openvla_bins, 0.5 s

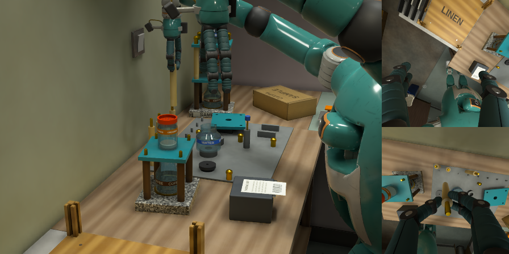R -56 -189 1605, 0 94 35, 13 -34 93, 10, tips 0 -13 145, 12 13 146, -12 14 146. L 37 -96 943, 1 94 34, -16 -34 93, 126, tips 0 75 145, 12 -74 147, -12 -74 147. Base. Camera 703, -1 -94 -34

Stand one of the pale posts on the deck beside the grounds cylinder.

108 123 36 128 128 128 0 128 128 128 128 128 128 128 128 128 128 128 128 128 128 128 255 128 128 128 128 128 128 128 128 128 128 128 128
